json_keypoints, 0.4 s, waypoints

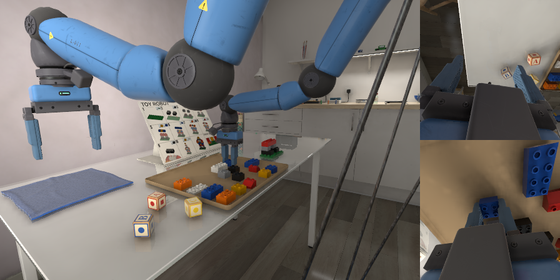R 558 -184 22, 0 0 -100, -99 -12 0, 30. L 509 373 183, 0 0 -100, 0 -100 0, 94. Base. Camera -17 484 276, 70 -69 -19, -70 -71 -3
{"right": {"points": [557.7, -183.8, 142.5, 582.7, -180.8, 22.5, 532.7, -187.0, 22.5]}, "left": {"points": [508.7, 372.5, 302.6, 508.6, 315.5, 182.6, 508.6, 429.5, 182.6]}, "base": [0.0, 0.0, 0.000]}

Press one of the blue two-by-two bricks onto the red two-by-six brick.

{"right": {"points": [557.1, -210.8, 188.1, 567.7, -209.6, 68.1, 546.5, -212.2, 68.1]}, "left": {"points": [508.6, 372.5, 302.7, 508.6, 315.5, 182.7, 508.6, 429.5, 182.7]}}
